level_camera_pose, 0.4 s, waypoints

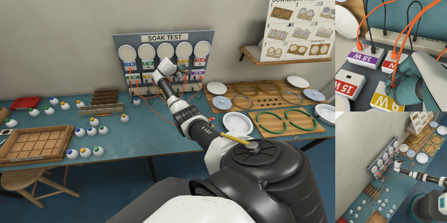R 103 469 763, 47 -1 88, 1 100 0, 0, tips 12 41 123, 18 52 124, 6 45 63, -10 43 57, -22 42 51. Base. Head -36 50. Camera 717, 0 76 65, 100 0 0
R526617441547499588501600500000t500500500i500500500m500500500r500500500l500500500 B500500500 E500500

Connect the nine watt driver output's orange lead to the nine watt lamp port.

R526617441547500588500600500013t503485502i496515501m500498510r500498506l501498505 B501500501
